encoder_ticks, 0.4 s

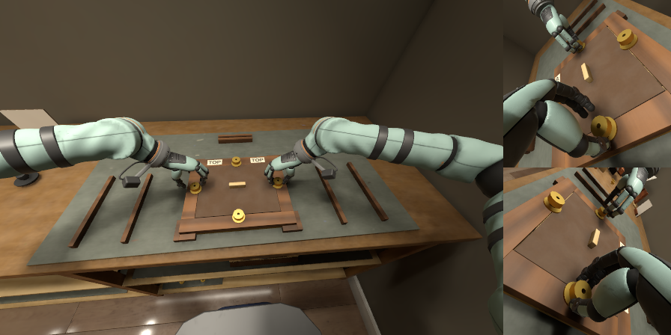R joints 80 69 -69 111 117 -57 -10, 483 -125 53, 0 0 -100, 20 98 0, 20, tips 12 22 104, 20 55 105, 5 55 105. L joints 92 71 -82 112 121 -50 -10, 483 125 70, 0 1 -100, -24 97 1, 39, tips 13 -14 105, 20 -65 105, 6 -65 105. Torso joints 187. Base. Camera 183 -8 462, 66 -8 -75, -9 -100 2
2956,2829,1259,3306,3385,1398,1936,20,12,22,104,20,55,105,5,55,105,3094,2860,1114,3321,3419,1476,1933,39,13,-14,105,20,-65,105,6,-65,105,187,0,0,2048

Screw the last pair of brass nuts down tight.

2957,2829,1259,3306,3384,1398,1937,4,17,54,91,17,37,98,4,41,99,3092,2865,1079,3351,3291,1544,2072,38,13,-13,105,20,-65,105,6,-65,105,187,0,0,2048
